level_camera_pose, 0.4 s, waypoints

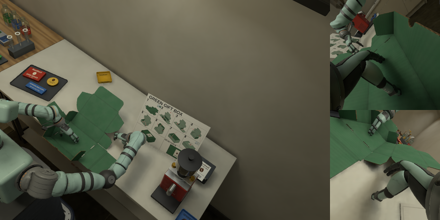R -3 1427 855, -8 99 6, -79 -10 61, 66, tips 13 0 104, 17 79 106, 3 78 105. L -306 1444 860, 3 100 -1, -93 3 36, 81, tips 13 11 102, 18 -89 104, 4 -91 105. Base. Camera 2316, 15 77 62, 98 -19 0
R499857464492599506421490561066t500500500i500500500m500500500 L424861465503600499407503536081t500500500i500500500m500500500 B500500500

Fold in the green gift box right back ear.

R493857461486598511422482561066 L423864465501600500407501536074t500495501m500519502
